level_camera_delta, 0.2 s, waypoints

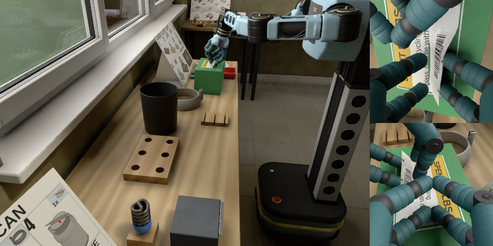R 136 457 1467, -32 45 -83, -93 0 36, 0, tips 19 -5 130, 19 8 131, -19 6 130, -19 -7 130. L 145 461 1403, -25 97 5, 95 26 -20, 13, tips 18 17 131, 19 -12 129, -19 -11 129, -19 15 130. Base. Camera 1373, 0 51 86, 100 0 0

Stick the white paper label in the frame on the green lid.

R500502500501500500500t500501499i500496498m500496499r500503499 L501500500499500498515t500504500i500491502m500491502r500509501 B500500500
